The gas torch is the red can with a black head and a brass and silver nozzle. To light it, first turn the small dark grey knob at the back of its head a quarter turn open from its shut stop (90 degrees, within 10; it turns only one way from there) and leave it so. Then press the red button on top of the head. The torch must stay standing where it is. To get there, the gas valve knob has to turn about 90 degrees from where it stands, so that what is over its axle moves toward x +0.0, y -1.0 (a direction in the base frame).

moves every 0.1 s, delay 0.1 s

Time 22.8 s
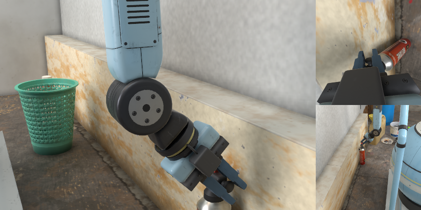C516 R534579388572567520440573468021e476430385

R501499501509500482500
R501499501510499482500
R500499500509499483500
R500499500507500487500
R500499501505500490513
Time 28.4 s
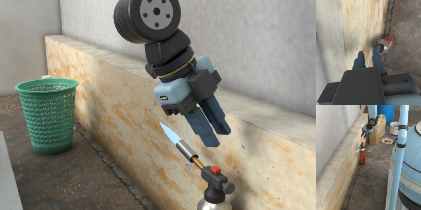C516 R525554392550586507434544439031e484394406

R481471480500500500540
R481476480500500500540
R483481483500500500540
R487487487500500500536
R491492491
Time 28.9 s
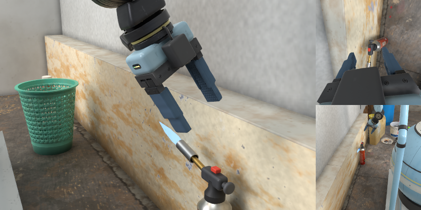C516 R516543382550586507434544439076e484383399

R496495495
hold
hold
hold
hold
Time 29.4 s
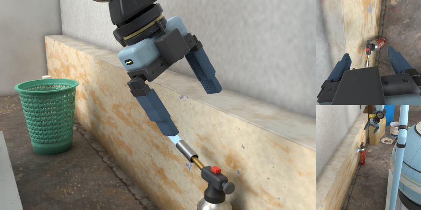C516 R515542381550586507434544439094e483382398

hold
hold
hold
hold
hold
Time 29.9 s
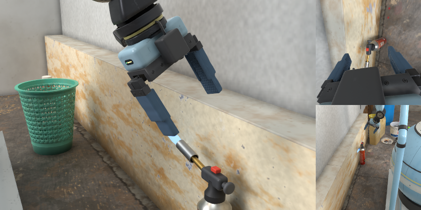C516 R515542381550586507434544439094e483382398

done
